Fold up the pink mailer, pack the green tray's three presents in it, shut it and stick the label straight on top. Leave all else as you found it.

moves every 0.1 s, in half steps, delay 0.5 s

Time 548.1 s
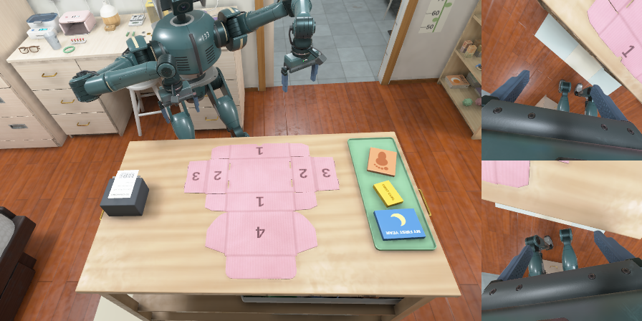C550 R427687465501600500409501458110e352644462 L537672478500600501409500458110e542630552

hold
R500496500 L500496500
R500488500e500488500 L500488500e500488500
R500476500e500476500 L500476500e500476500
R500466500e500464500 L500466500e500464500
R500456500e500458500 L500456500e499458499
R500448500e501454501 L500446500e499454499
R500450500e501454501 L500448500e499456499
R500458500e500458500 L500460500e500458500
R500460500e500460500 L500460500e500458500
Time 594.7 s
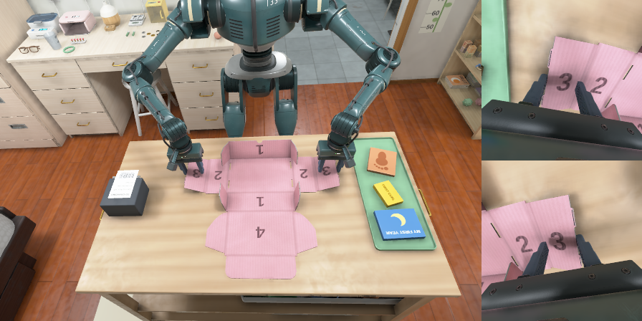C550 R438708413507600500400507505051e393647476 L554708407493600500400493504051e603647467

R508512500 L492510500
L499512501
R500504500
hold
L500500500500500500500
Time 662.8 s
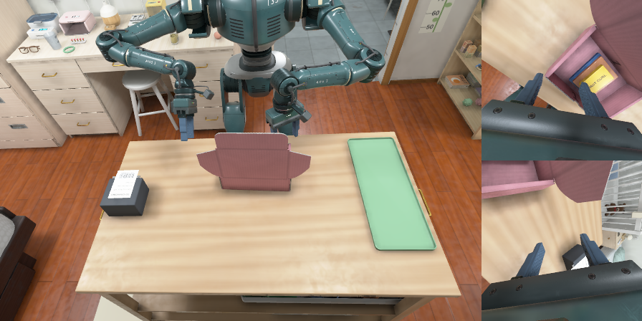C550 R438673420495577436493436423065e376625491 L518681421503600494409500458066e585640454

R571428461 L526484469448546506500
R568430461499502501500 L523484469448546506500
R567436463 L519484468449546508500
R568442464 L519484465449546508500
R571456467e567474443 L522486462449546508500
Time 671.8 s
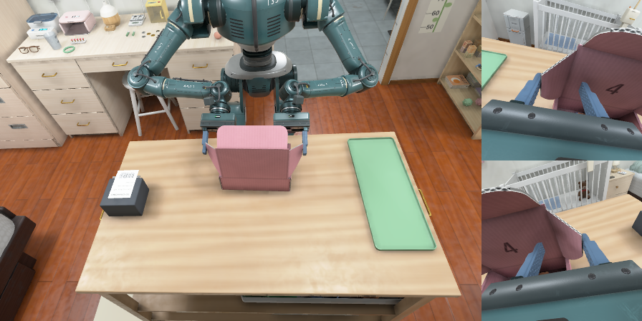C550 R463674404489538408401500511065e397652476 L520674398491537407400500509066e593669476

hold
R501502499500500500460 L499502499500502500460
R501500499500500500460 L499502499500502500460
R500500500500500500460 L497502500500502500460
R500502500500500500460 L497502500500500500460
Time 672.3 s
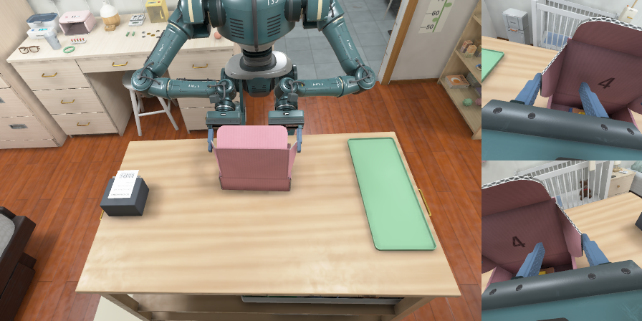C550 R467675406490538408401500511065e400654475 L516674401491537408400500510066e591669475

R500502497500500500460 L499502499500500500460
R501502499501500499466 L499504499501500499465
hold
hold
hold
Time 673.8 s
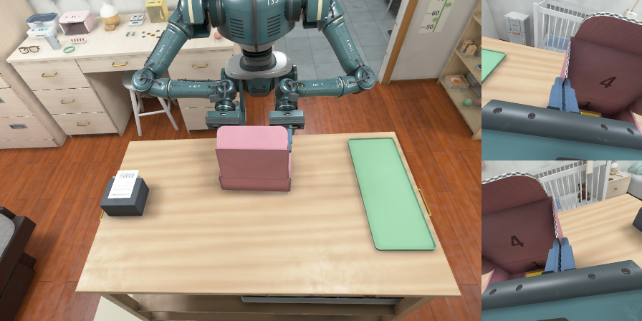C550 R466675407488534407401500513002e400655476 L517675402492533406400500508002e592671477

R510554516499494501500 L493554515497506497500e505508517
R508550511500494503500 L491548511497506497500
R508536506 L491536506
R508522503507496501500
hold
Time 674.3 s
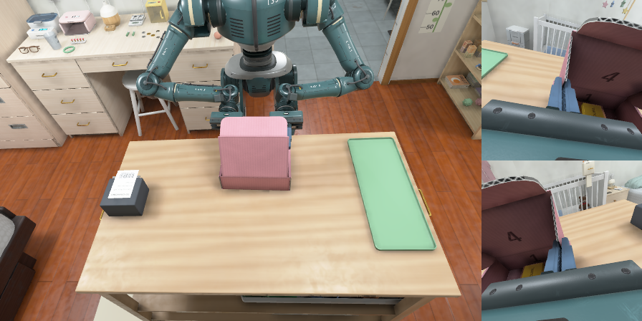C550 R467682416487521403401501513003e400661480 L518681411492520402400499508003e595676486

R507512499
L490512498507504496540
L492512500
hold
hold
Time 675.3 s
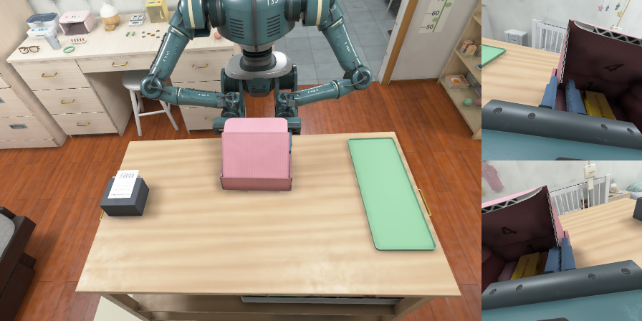C550 R468689418489515402401501512002e401666483 L517690414490516402400500510021e595678490

L500500500
L501500504
L504496527
L507492550
L506490564e517502526
L511490560500498500500e515502524
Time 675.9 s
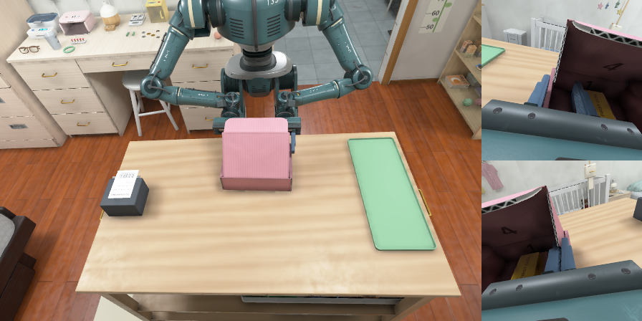C550 R468689418489515402401501511002e401665483 L517690414490517402401500511042e595678490

L535494536500488500500e517500523
L559498509500478500500e517498520
L577498484500474500500e521490513
L581498468501478499500e530480505
L567490451513500487500e552452488
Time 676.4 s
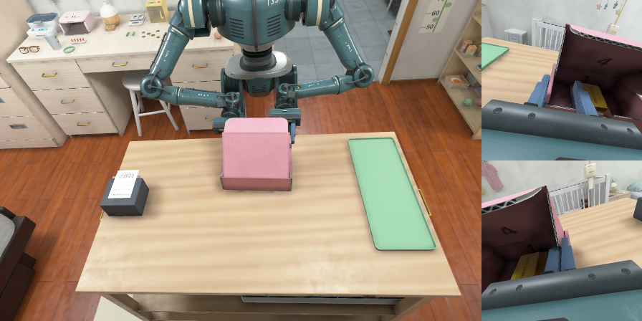C550 R468689418489516402401501511002e401665483 L518688425490517402401500511042e598678494

L546478441529526475500e571418473
L530470437537542469500e571398464
L519468439539546468500e561392463
L509464455539546468500
L503462472539546468500
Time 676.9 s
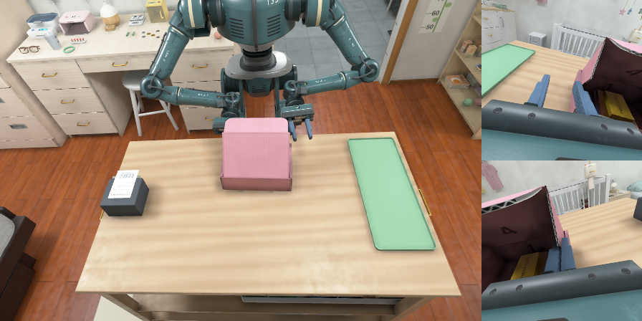C550 R468689418489515402401501511002e401665483 L537686422505521402400504496042e607673497

L495458486540546469500
L489456494541548468500
L484454498541548468500
L484454501541548468500
L480456503540550467500
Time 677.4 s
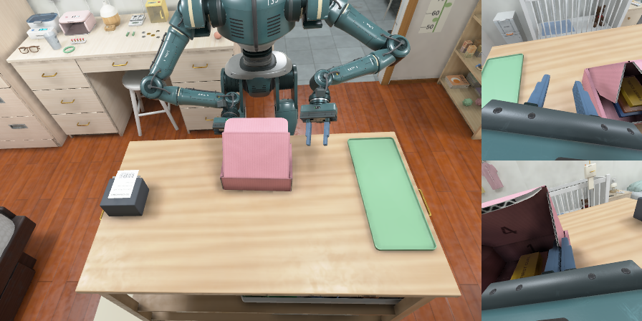C550 R468689418489516402401501511002e401665483 L542678409481550416410526536042e620651489

L472458505539550468500
L450470515540548469500
L429480525540548467500
L412488530539550465500
L406492533537548466500
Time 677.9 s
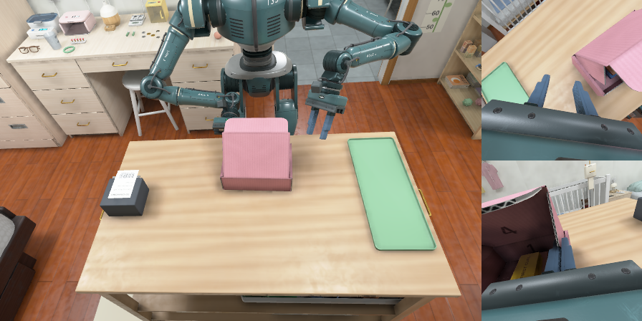C550 R468689418489515402401501511002e401665483 L538664408472585456450526582042e616631473

L411502529530538473500e378472449
Re501500499 L413512523523528480500e391466466
L419524515513516490500e414480481
L425534509e432500488
L453526504e460510494
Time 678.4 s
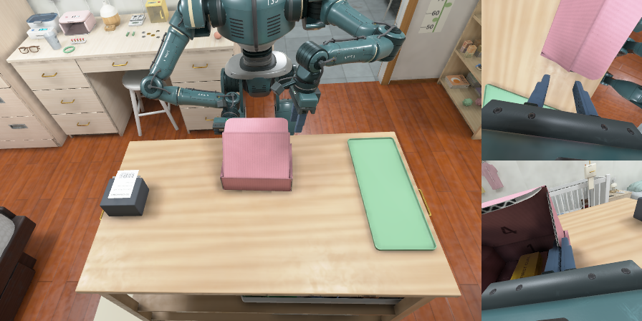C550 R468689418489515402401501511002e401665483 L522658414488599495493505600042e595623456

hold
L500502497
hold
hold
hold
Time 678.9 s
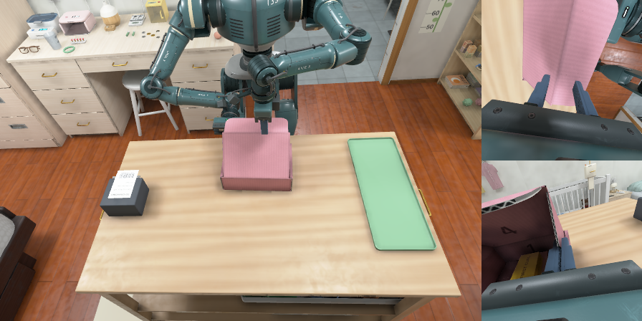C550 R468689418489516402401501511002e401665483 L500663419501599510511490599042e568618447

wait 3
L504516493507498499500
L509530489510498499500
L507538493507498499500
L503538497500500500500
L500532494482500501500
L500528492463500502500
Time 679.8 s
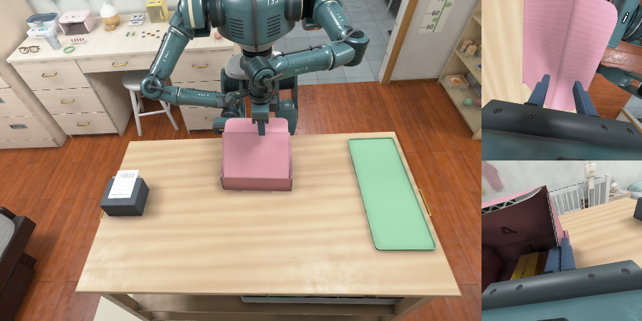C550 R468689418489516402401501511002e401665483 L499664419501599510511490599042e566619447

L499526490459500504500
L500526489463500502500
L500518489477500503500
hold
hold
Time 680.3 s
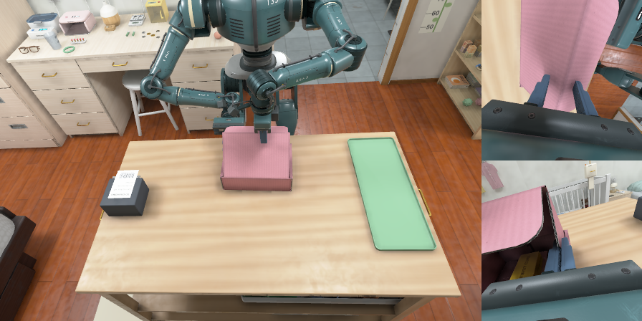C550 R468690419489516402401501511002e401665483 L500671417501600510509490599043e567623447

L500506497
R501504499503498500518
R501504501
hold
R500500500501500499500
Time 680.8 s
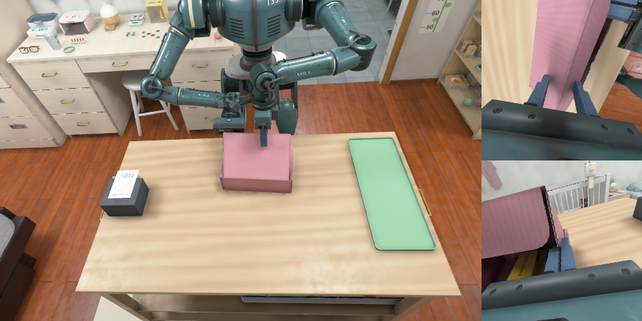C550 R468690418489517402401500511002e402666483 L500675416498599485510515598043e573624448

R499500499
hold
R499500504e499494496
R503496525
R507490547 L501504496496500499500
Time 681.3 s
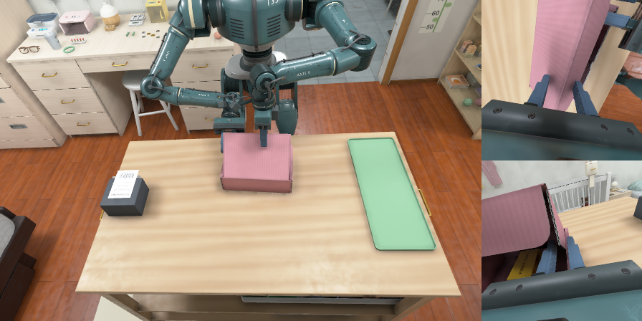C550 R469691419489517402401500511020e401666483 L500675416498599485510515598043e573624448

R508490559 L503508494492502500500
R501490558500502500500 L504514493484504501500
R475494541500512500500e494506514 L506524503476504501500e523502506
R446498522500520500500e486498514 L504530513469502502497
R422500506500524500500e471490519 L504536518462500504509
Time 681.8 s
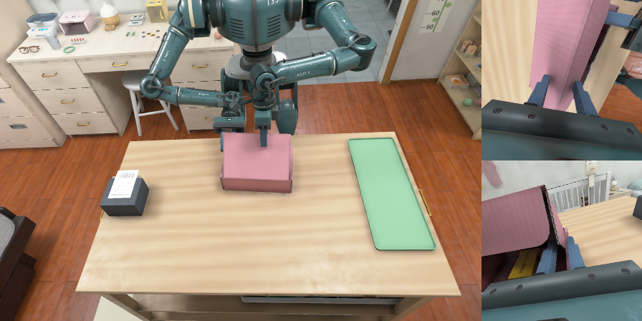C550 R469690421489518402401500511020e401665483 L500675416498599486510515598043e573624448

R412500496500522503500e462480524 L504540518460500505500
R415500491503510520500e450464523 L503540517463500505500
R421498488509494538500e440444522 L501536513465500504500
R428496484514484551500 L501530510470500504500
R431494481515478558500 L501524507477500503500
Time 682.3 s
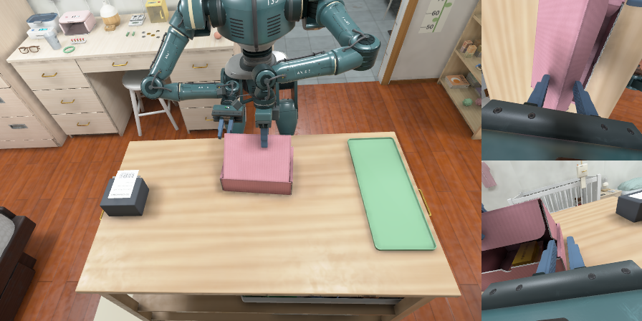C550 R464688433482518403402500518020e399667487 L501679417496595469512531594043e577625449

R434494481515476561500 L500514503489500503500
R432496482515476561500 L500506500
R424498485516476560500
R411498486516476560500
R398500488515476558500
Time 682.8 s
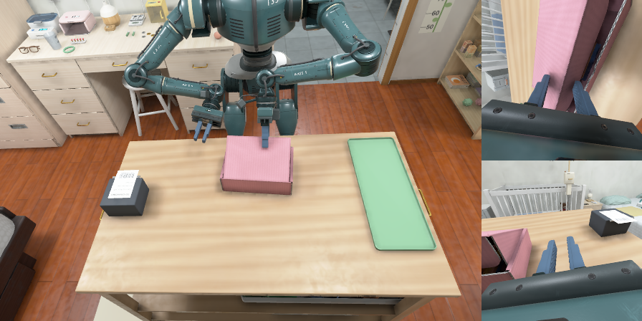C550 R441687430476517404407470518020e382652495 L502689421492578438510562578043e580632451

R390502487514478557500
R384504487514478557500
R384502487516476557500
R383502489516476557500
R393502490515478552500
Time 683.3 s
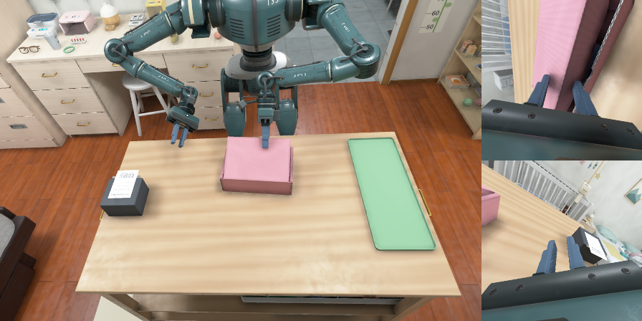C550 R419686426487520403437423492020e369633512 L502690421492576436509565576043e580633451

R434504495510488533500 L499502499
R477502497503496511500
hold
hold
hold
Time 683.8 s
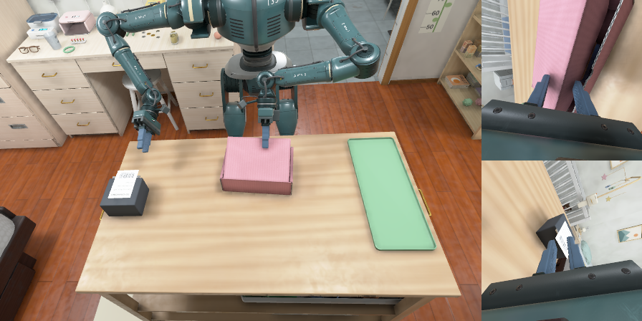C550 R391686423494528404483405474020e366623526 L502690422492576436509565576043e580633451

hold
hold
R501500499
hold
R501500499
hold
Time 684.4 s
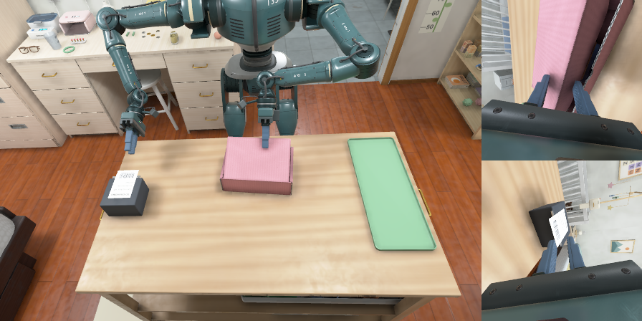C550 R383687422496530405498405470020e366621529 L502690422492576436509565576043e580633451

hold
R495520483487500501510 L501510504527500496511
R489540469475500503500 L504516510554502492500
R492548463470500501500e511550425 L504516510565502492500
R493538465473500501500e515546429 L503516511562500492500
R498520466483500500500 L501518513557500492500
R499510467494500500500 L501522510550500493500
R498502466 L500524508535500496500
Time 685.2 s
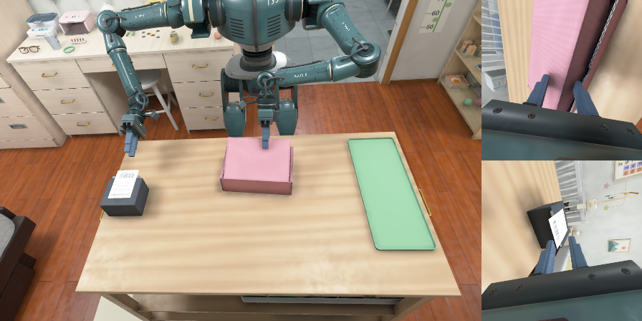C550 R382689420495524403499403476029e366623526 L502691423493584446511554583049e580632451

R498500469 L500522506520500497500
R497498480 L501514504510500499500
hold
R500500500
hold
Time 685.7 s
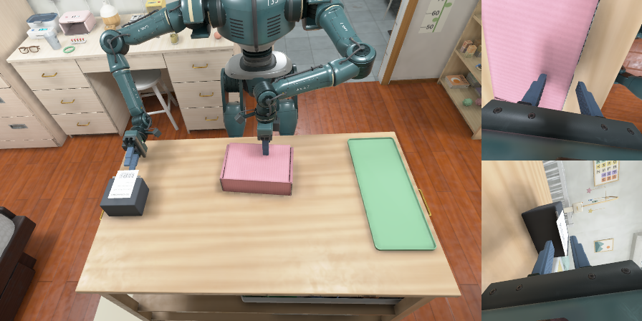C550 R381696410496508400499400492030e369633511 L502695425499600494513506599054e576632449

hold
hold
hold
R499500501
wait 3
R500500500500500500470
hold
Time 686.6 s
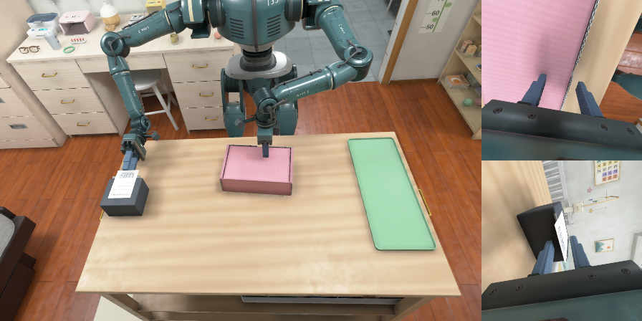C550 R381696407495509400499400491030e370634509 L502697425500600500513500599054e574634449

hold
hold
hold
hold
hold
hold
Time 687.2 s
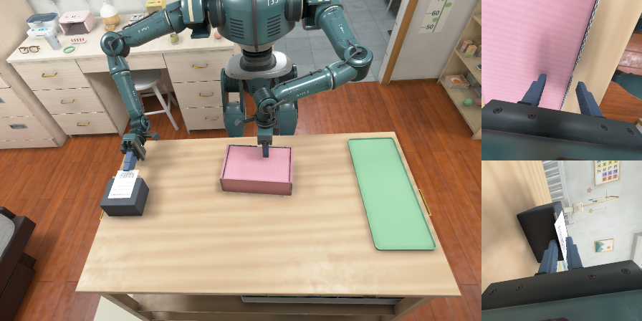C550 R381696407495509400499400491011e370634509 L502697425500600500513500599054e574634449

R500490503 L501492501
R500466508 L501472501
R505446514 L500452500
R511442517 L500448500
R535454516 L497456491497500500500e499472496
R571470518503502500500 L493466479494500500500e493474496
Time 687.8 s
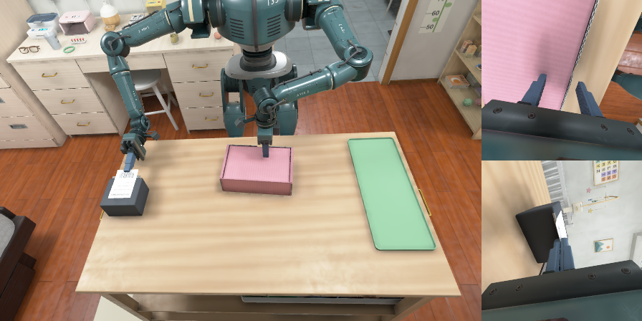C550 R381696407495508400499400492000e370634509 L502697425500600500513500599054e574634449

R600480520503504500500 L488476465493500501500
R613486521503506500500 L485488453489500503500
R619490521504506499500 L479496445486500503500
R619492521504506499500e516526445 L479498442484502501500
R620490520503504500500e523532432 L479498439484502501500
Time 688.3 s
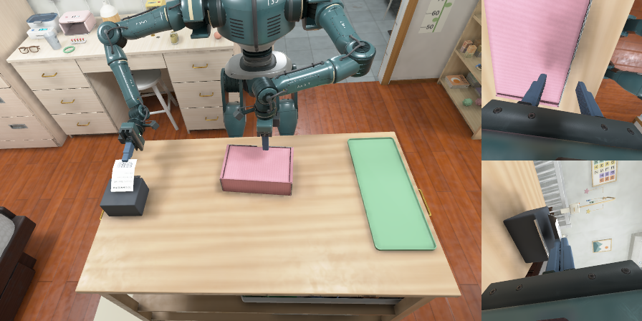C550 R386684411495509401499400491000e368628517 L502686424500600499513501599054e574627448

R619490521504504501500e532538424 L481498440484500501500
R619490521506506500500e543548418 L479498442483500503500
R619490518504506499500e559554412 L479498442483500503500
R617494514503504500500e572556410 L481498440484500501500
R616498504e584556415 L478498440484500501500
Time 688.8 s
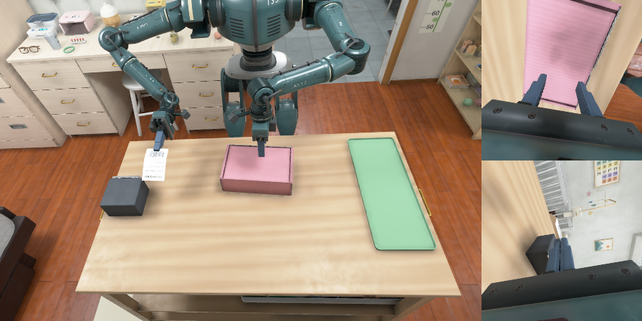C550 R414681417490513401498401487000e370632509 L498683412498599489514511598054e569626447

R613504496e593554423 L484498455489500503500
R612506489e598548432 L492500477493500501500
R613508487e602544442
R613506487e607538452
R612506489e607532460
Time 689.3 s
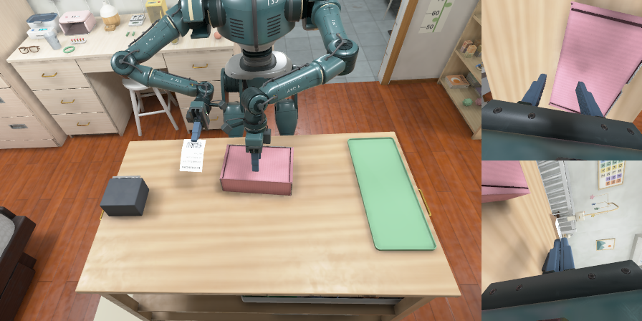C550 R446678422486517402497401483000e383644487 L492683396497597475514525596054e560625447

R609508488e605528470
R589514491504500499500e586522483
R561522496511500497500
R533528502518498496500
R513534504524498496500
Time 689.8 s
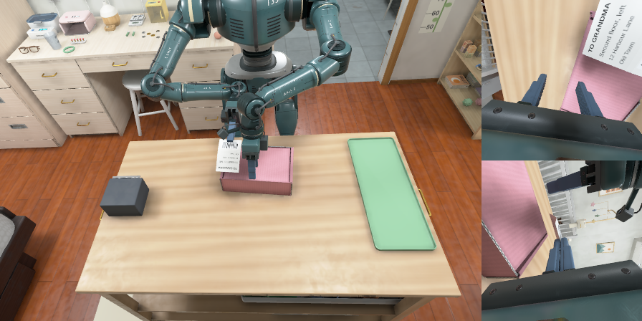C550 R476680419485517403497401483000e410657470 L490683390496595470513531594054e556625447

R503536506530500496500
R500534506534500495500
R500526506527500496500
R500512503513500499500
hold
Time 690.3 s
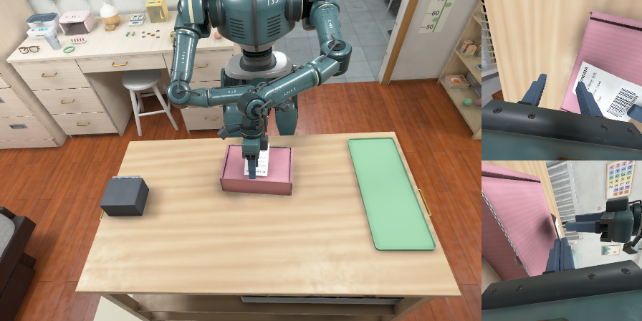C550 R496684418485525404496403475000e430663466 L490683390496595470513531594054e556626447

R500500500
hold
hold
hold
L500498503
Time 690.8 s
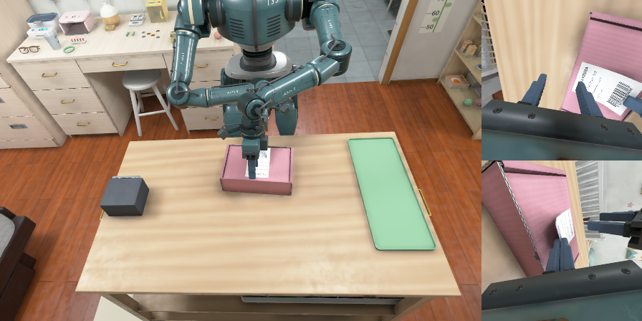C550 R497692419487546412493411454000e429665467 L490683390496595470513531594054e556626447

hold
hold
hold
L503522500
L504544501
L504550501
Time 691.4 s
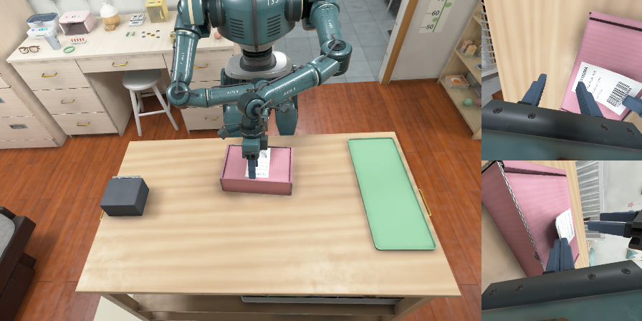C550 R497692419487546412493411454000e429665467 L490682391496595470513531594054e557626447

L504540501
L501532501
L500526500
L500516500
hold
hold
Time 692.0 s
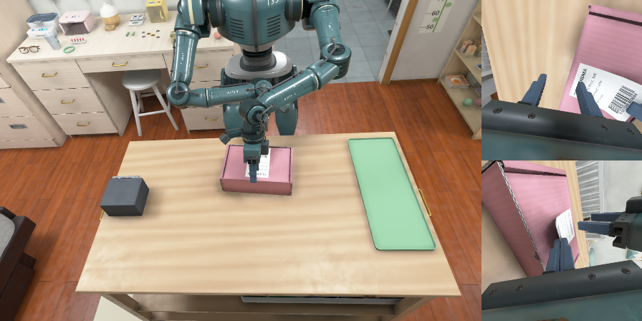C550 R497692419487546412493411454000e429665467 L491689391496595470513531594054e557629447

R500500500501500499514 L500512500
hold
hold
hold
R501494507
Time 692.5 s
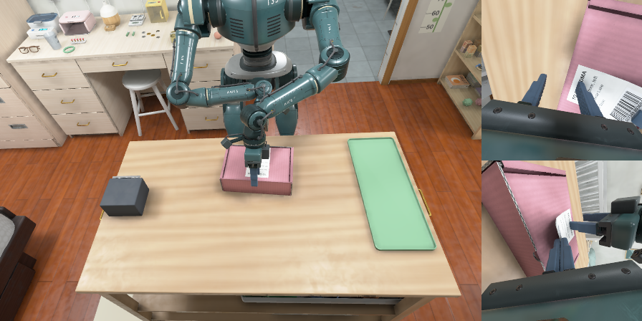C550 R497692419487546412493411454000e429665467 L491694391496595470513531594053e556632447

R504484524
R497474534503500500500
R480472534507500501500
R453470524513500499500e455482499 L500504500
R425470512521500496500 L500492500
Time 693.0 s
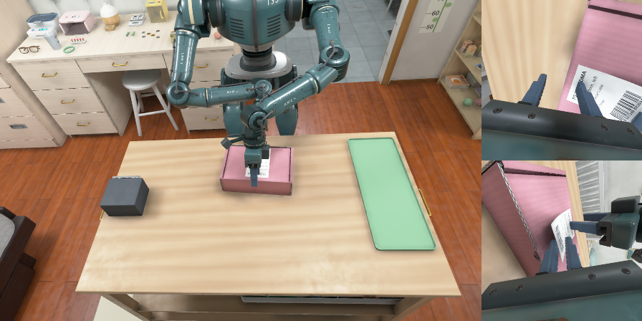C550 R497691419487547413492412454014e429665467 L491694391496595470513530594053e556632447

R405470503527500496500 L503484520e521486499
R400470500530500496500 L506482552e540482498
R401472493530502496500 L508494559
R403478483533502496500 L505512534
R401482473534500495500 L501522507
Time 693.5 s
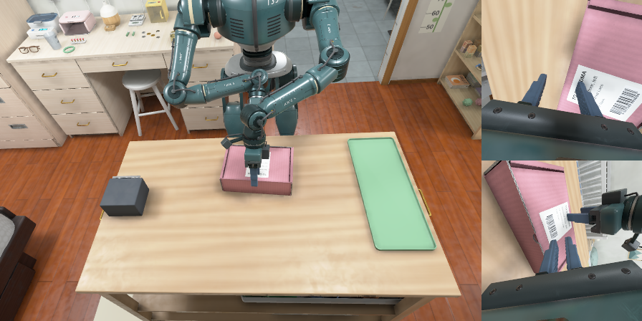C550 R492685427487551415492414449014e424663467 L491694391496595470513530594053e556632447

R403484466534500495500 L499522499
R404484465534500495500 L500516500
R404484462535500496500
R424488468527500496500 L500504500
R463494485 L500490500
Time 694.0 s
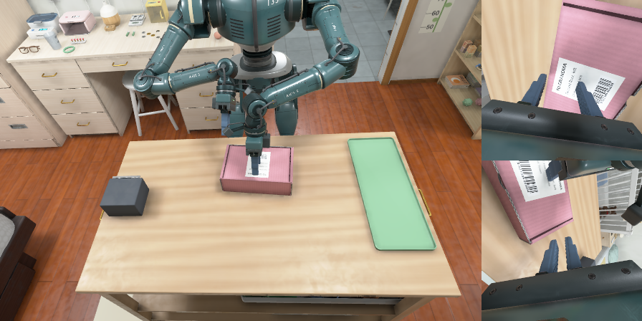C550 R464677425490575435489434426014e395651477 L492693400496595470513531594054e563631447

R493500499503500500500 L503482520
L505482554
L508496559
L505514534
L501522507
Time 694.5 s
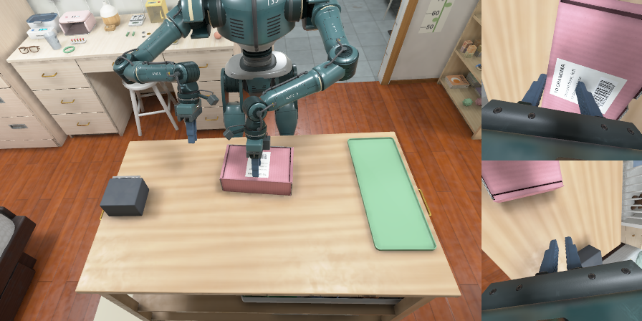C550 R442673417494590457487456411014e386642483 L492694400496595470513530594053e563631447

L499522499
L500516500
hold
L500502500
L500486500e501488499
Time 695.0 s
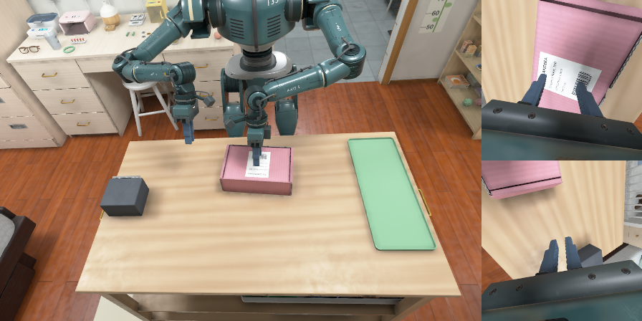C550 R441673417494590458487457410014e385642483 L494693410496595469513531594054e568631448

L500478500e504482499
L500484500
hold
hold
hold
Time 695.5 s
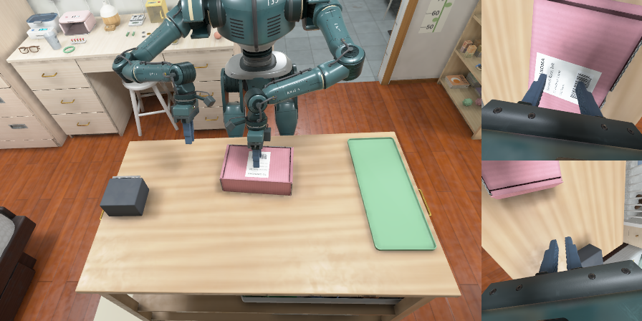C550 R441673417494590458487457410014e385642483 L494694410496595470513530594053e568632448

R500500500500500500540 L511468500500502500540
R500500500500500500540 L527440502500502500540
R500498500500500500540 L561442502501500501540
R500500500500500500540 L592460505503500500540
R501500499500502500540 L609470505504500499537e597478528
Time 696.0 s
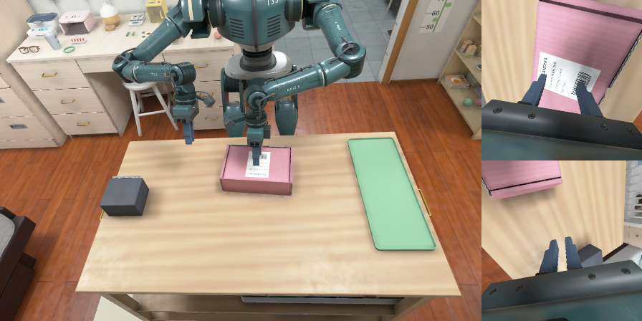C550 R441673417494590458487457410014e385642483 L494691410496595470513530594054e568629448

R500500500500500500540 L610470507504500499500e596476535
R500498500500500500540 L609472508e591482542
R500498500500500500540 L609472508504500499500e590486549
R500500500500500500537 L613472507506500500500e583486553
L603474505
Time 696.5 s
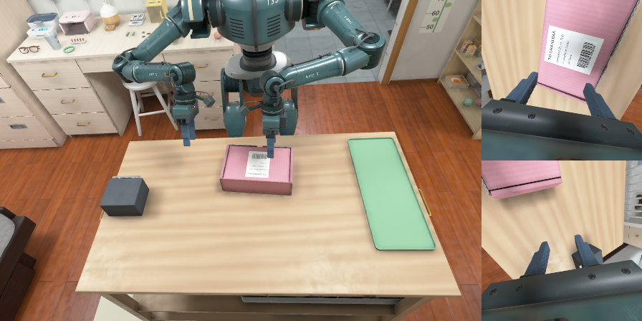C550 R441673416494591458487457410051e385642483 L509680410496596471514530594087e580624450

R500500500 L562482504
L523496503
hold
L499500499501498499500
hold
